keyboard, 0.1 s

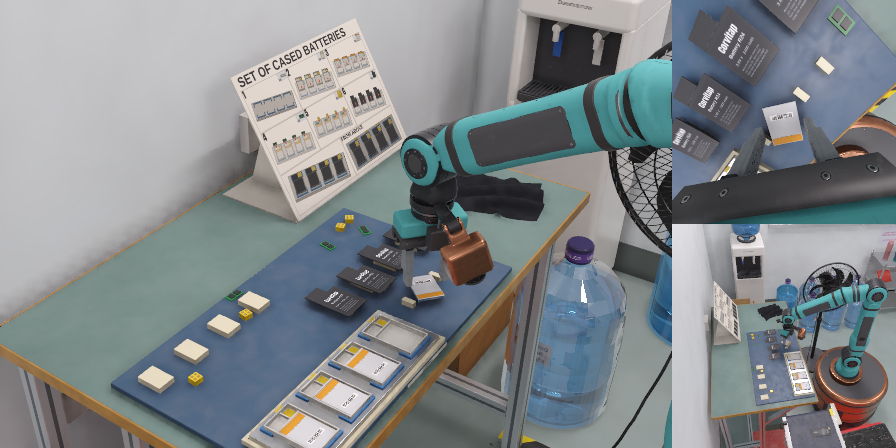R 152 812 1144, 0 100 0, 96 0 27, 53. Camera 863, 0 53 85, 100 0 0

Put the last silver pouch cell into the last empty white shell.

> f3
